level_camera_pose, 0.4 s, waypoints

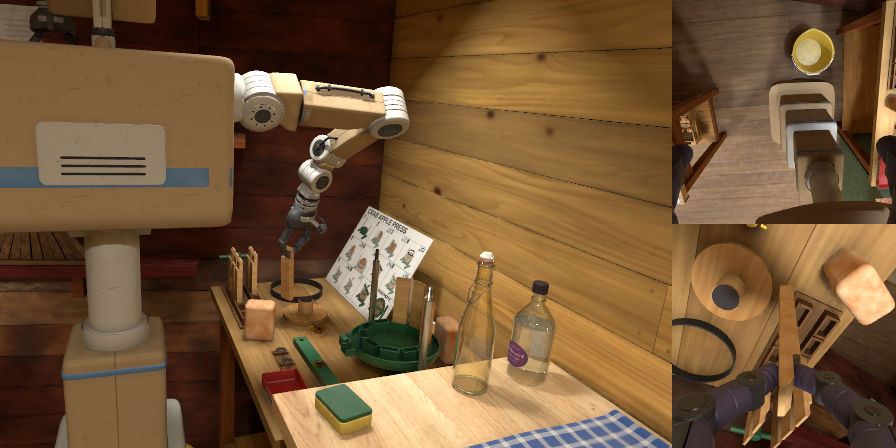R -96 450 1387, -24 94 24, -71 -1 -70, 3, tips 0 -9 145, 0 11 146. L -657 24 1305, 0 100 0, 94 0 33, 126, tips 0 75 146, 0 -74 147. Base. Camera 1476, 2 25 97, 100 -6 0
R476613597476594524429499430003t500500500i500500500 L336506576500600500594500533126t500500500i500500500 B500500500

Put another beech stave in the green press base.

R508606575467594510468498405000t500521489i500470483 L335506576500600500594500533126
